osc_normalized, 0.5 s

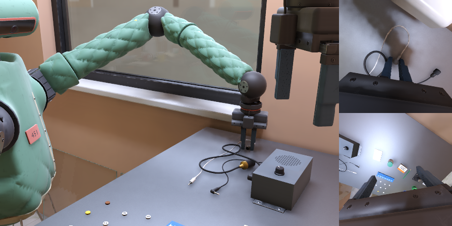R 683 -565 1239, 0 0 -100, 0 -100 0, 110. L 820 35 915, 0 0 -100, 91 -42 0, 19. Camera 471 -983 1361, 8 95 -30, 100 -8 0

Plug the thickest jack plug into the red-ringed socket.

[0.000, 0.000, 0.000, 0.000, 0.000, 0.000, -1.00, -0.014, -0.008, 0.264, 0.000, 0.000, 0.000, -0.06]
